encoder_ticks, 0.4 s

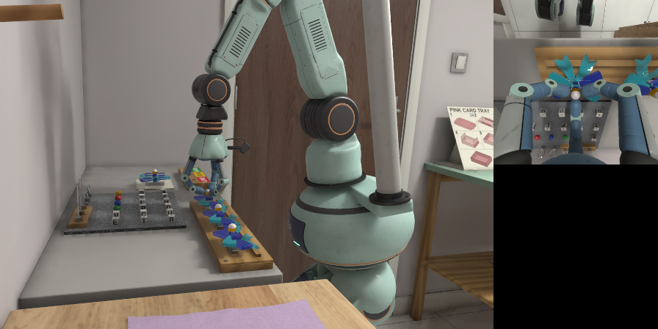R joints -14 4 138 -6 27 -49, 280 74 53, 1 0 -100, 38 92 0, 18, tips 0 -18 132, 15 8 132, -14 8 132. Torso joints 176. Base. Camera 333 1022 314, -15 -97 -19, -99 14 4
1890,2097,3616,1983,2355,1493,18,0,-18,132,15,8,132,-14,8,132,176,0,0,2048

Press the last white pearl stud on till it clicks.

1890,2088,3615,1985,2366,1491,24,0,-20,133,17,10,133,-17,10,133,177,0,0,2048
